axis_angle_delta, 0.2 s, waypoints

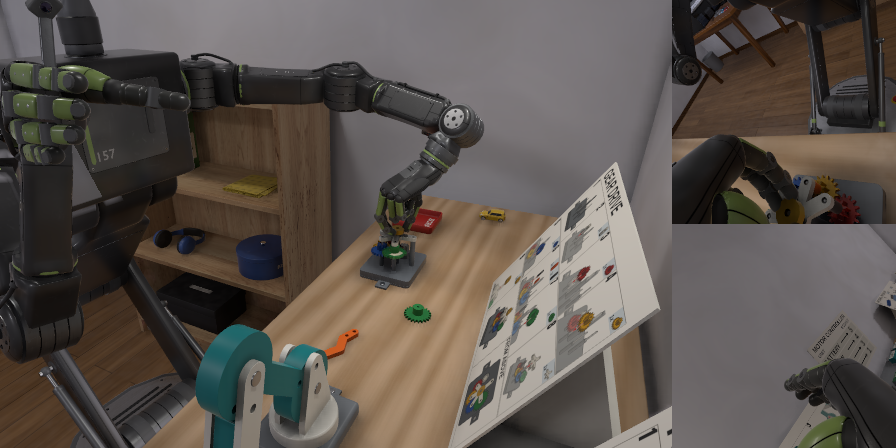R 538 -248 428, 95 32 -2, 32 -92 23, 96, tips 15 -12 123, 21 106 124, 4 106 125, -13 107 122, -28 104 102. L 510 283 96, 0 0 -100, 68 73 0, 16, tips 14 -32 124, 23 -64 125, 5 -63 124, -10 -40 61, -20 -39 55. Base. Camera 878 -458 491, -52 74 -43, 82 57 -1

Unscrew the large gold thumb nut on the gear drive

right position: -0.1 0.0 0.0; rotation: 0.27 -0.96 -0.05 0.1
left position: -0.1 0.0 0.0; rotation: 0.01 -0.01 1.00 12.1; gripper: 0.0; thumb: 0.7 -3.9 -2.1; index: -0.2 2.2 -0.8; middle: 0.0 1.9 -0.9; ring: 0.0 0.0 -0.3; little: 0.0 0.0 -0.1
base: 0.0 0.0 0.0
